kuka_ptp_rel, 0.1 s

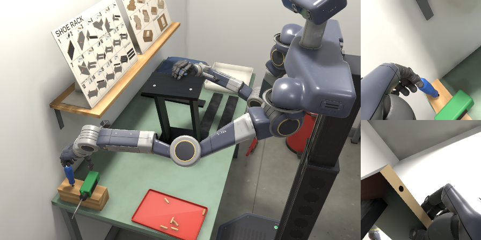R joints 40 24 -30 80 126 -79 -87, 505 -116 394, 34 92 -20, 1 21 98, 9, tips 16 32 124, 21 56 125, 3 56 124, -13 55 120, -25 55 108. L joints 26 75 -50 21 69 -55 -26, 742 329 242, 0 -11 -99, -98 19 -2, 66, tips 15 -6 124, 21 -87 125, 4 -87 126, -12 -88 121, -27 -90 109. Torso joints 710. Base. Camera 153 1005 1093, 23 -75 -62, -96 -30 0

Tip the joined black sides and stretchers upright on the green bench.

R: PTP_REL {A1 1.59, A2 1.12, A3 -0.21, A4 -0.79, A5 -0.57, A6 -1.54, A7 0.75}
R: GRIP(0.0)
L: PTP_REL {A1 0.01, A2 -0.09, A3 0.03, A4 -0.05, A5 0.03, A6 0.09, A7 -0.11}
L: GRIP(66.0)
SET_torso({t1 1.0})
